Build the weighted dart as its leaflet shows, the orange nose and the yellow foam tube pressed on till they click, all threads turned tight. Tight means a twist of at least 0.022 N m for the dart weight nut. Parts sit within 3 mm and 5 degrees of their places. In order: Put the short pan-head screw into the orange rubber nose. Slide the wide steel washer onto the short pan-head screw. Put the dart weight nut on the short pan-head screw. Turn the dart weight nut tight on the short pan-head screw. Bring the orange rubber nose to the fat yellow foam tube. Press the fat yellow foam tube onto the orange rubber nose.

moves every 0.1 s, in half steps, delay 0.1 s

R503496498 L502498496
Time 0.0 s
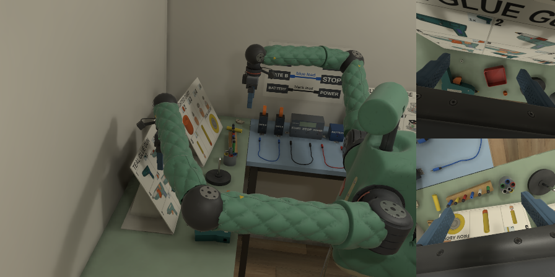C527 R559698719500600500482500402110e679658759 L472714612500600500518500598110e508676491

L503496498
R502490496e490484499 L502490499e497498514
R502482496e490476499 L502482499e497490511
R503474498e490468499 L502474496e497484511
R503470498e492464498 L502470496e497478511
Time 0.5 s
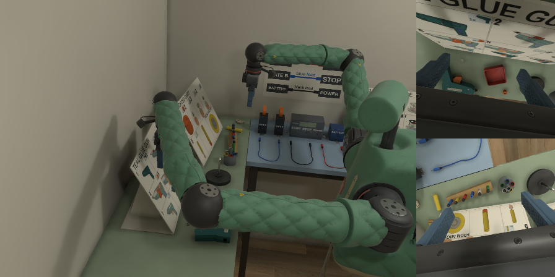C527 R559695719500600500482500402110e678657759 L472711612500600500518500598110e507674491

R503462498e489456497 L502462496e497470511
R502456496e489450497 L502456499e497466514
R501450497e489446497 L502450499e497464514
R502444499e491444496 L503446498e497460514
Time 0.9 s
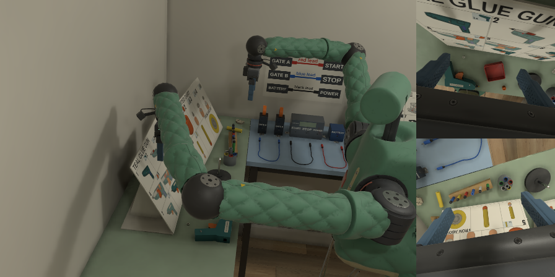C527 R559687719500600500482500402110e679650759 L472703612500600500518500598110e508667491

R503448498e491444496 L502448496e497460511
R502454496e491448496 L502454496e497464511
R502458496e489452497 L501460497e497468514
R503460498e490454499 L501460497e497470514
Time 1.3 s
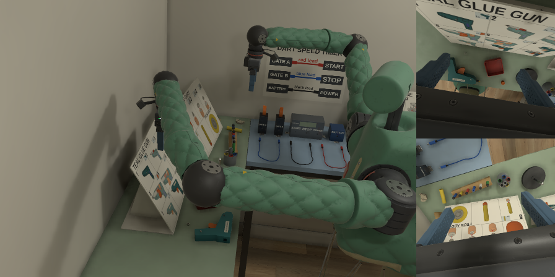C527 R559677719500600500482500402110e679639758 L472693612500600500518500598110e508657491

R503456498e490452499 L502456499e496466512
R503454498e490450499 L503454498e496464512
R503454498e489446497 L503454498e497462511
R502454496e489446497 L502454496e497462511
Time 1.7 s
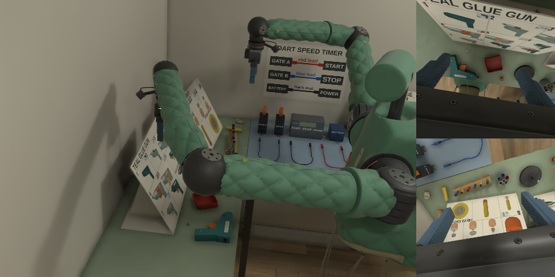C527 R559668719500600500482500402110e679631758 L472684612500600500518500598110e508649491

R502456496e489448497 L502456496e497464514
R503456498e489450497 L501458497e497466514
R503458498e490452499 L501460497e497468514
R503456498e489450497 L503456498e497466514
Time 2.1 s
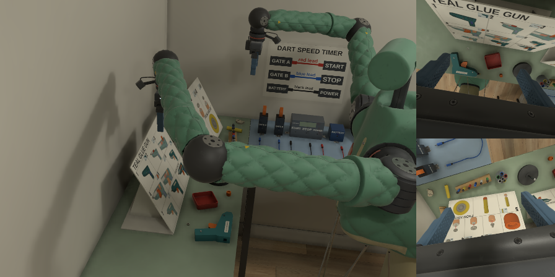C527 R559659719500600500482500402110e679622758 L472675612500600500518500598110e508639491

R502456496e489450497 L503454498e497466514
R502454496e489450497 L502454496e497466514
R503460498e487452498 L502460496e496468512
R503456498e490450499 L502458496e497464514
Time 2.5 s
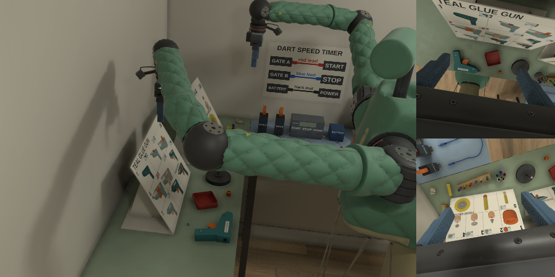C527 R559650719500600500482500402110e679613758 L472666612500600500518500598110e508631491

R502456496e489448497 L503458498e497464514
R502458496e489450497 L503458498e497466514
R503458498e489450497 L501458497e497468514
R503458498e489452497 L501458497e497468514
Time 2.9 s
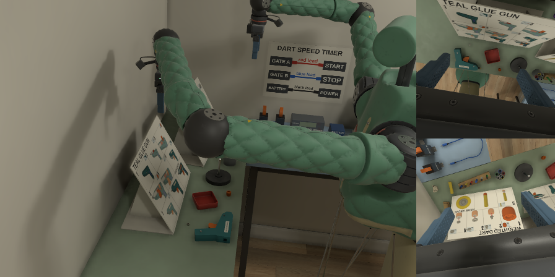C527 R559642719500600500482500402110e679604758 L472658612500600500518500598110e508622491

R502458496e489452497 L502458496e497468514
R504464495e487456498 L502464496e497472514
R503460498e489452497 L502462496e497470514
R503458498e489450497 L503458498e495468515
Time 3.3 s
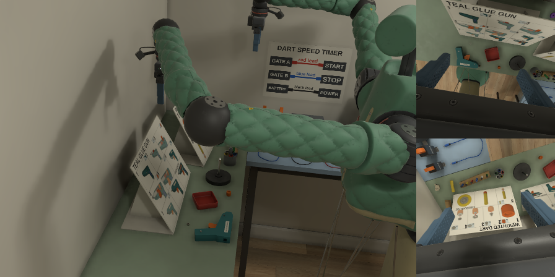C527 R559634719500600500482500402110e679597758 L472650612500600500518500598110e508614491

R503456498e489448497 L503456498e495466515
R504456495e487448498 L503458498e497466514
R502454496e487448498 L502456496e497464514
R503454498e489448497 L502454496e497464514
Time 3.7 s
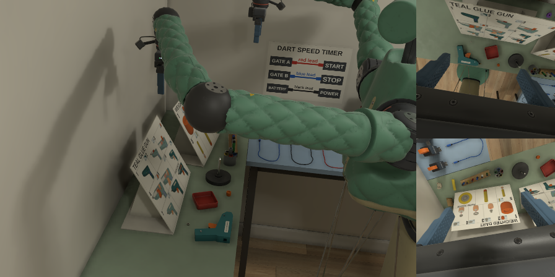C527 R559625719500600500482500402110e679588758 L472641612500600500518500598110e508605491

R503458498e489448497 L502456496e497466514
R504458495e489448497 L502458496e496466517
R502456496e487448498 L502458496e496466517
R503456498e487448498 L503456498e496466517
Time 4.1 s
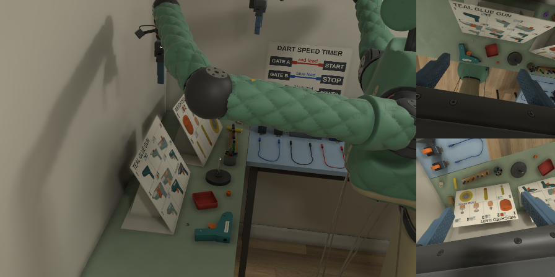C527 R559616719500600500482500402110e679579758 L472632612500600500518500598110e508597491

R503458498e489448497 L503458498e496466517
R504462495e489450497 L502462496e495468515
R504466495e488454500 L502466496e497470514
R503474498e488462500 L502474496e495478515
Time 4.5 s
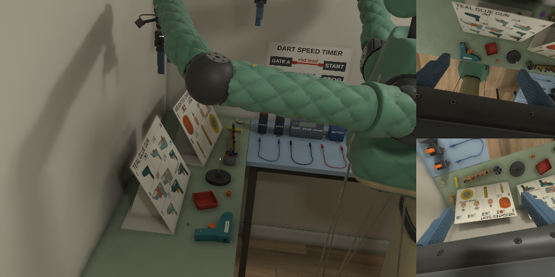C527 R559608719500600500482500402110e679570759 L472624612500600500518500598110e508588491

R503482498e487470498 L501482497e496488517
R502488496 L501490497
R502492496
hold
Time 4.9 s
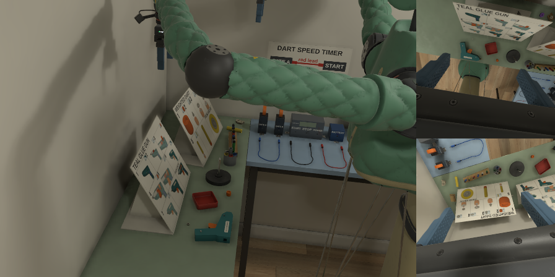C527 R559605719500600500482500402110e679566759 L472621612500600500518500598110e508584491

hold
hold
B501500502
B502500508
B504501517
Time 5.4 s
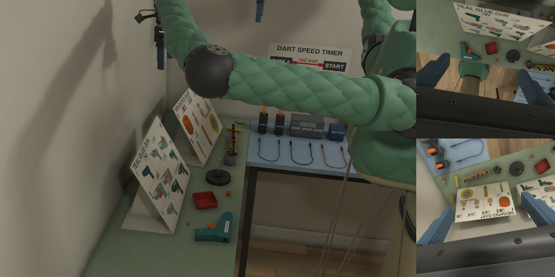C527 R559605719500600500482500402110e678566759 L472621611500600500518500598110e508584490

B507501526
B510501535
B512502543
B514503551
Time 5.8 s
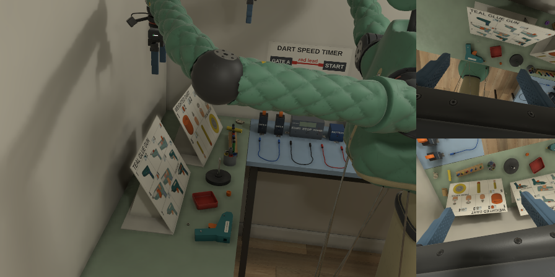C527 R545605710500600500490500401110e660565759 L466621597500600500510500599110e511584478

B516503558
B518503564
B519504570
B520504573
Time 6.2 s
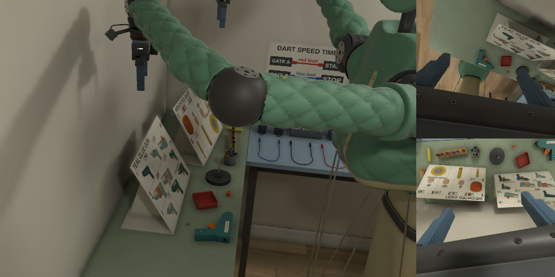C527 R515605687500600500507500400110e621566755 L457621561500600500493500600110e522584452

B522504580
B522505581
B522505581
B522504581
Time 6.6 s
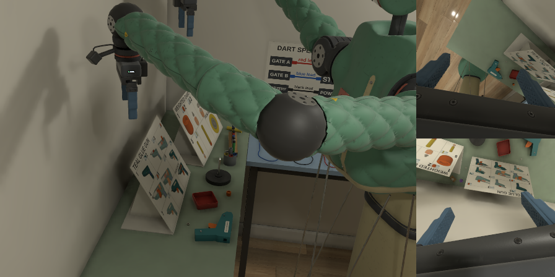C527 R483605648500600500530500405110e570566739 L456621512500600500470500595110e544584421

B522504581
B522505580
B520505575
B519504572
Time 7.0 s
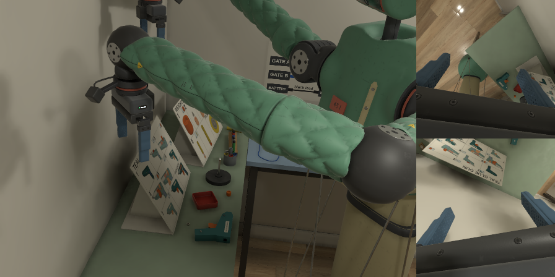C527 R459605600500600500552500415110e522566710 L466621462500600500448500585110e574584396

B518503567
B517503563
B515503554
B513502547
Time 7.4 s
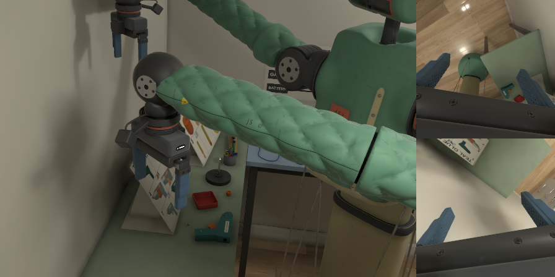C527 R450605557500600500568500427110e489567678 L484621424500600500432500573110e603584380

B511502540
B508502529
B506501521
B503500512
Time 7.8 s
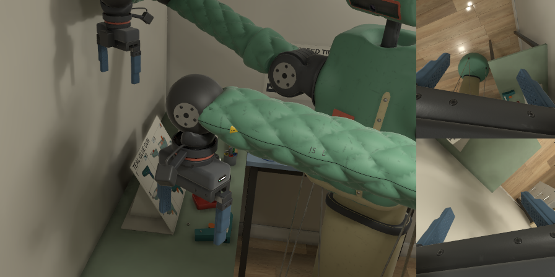C527 R448605531500600500577500436110e472567655 L498621402500600500423500564110e621584374

hold
hold
hold
hold
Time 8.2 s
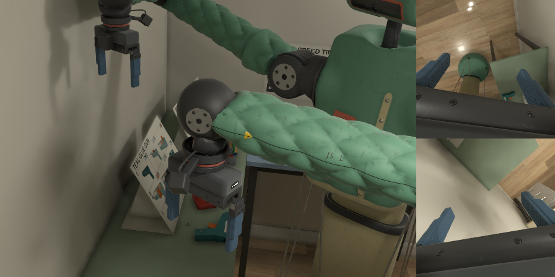C527 R448605527500600500578500438110e469567651 L501621399500600500422500563110e624583373

hold
hold
hold
hold
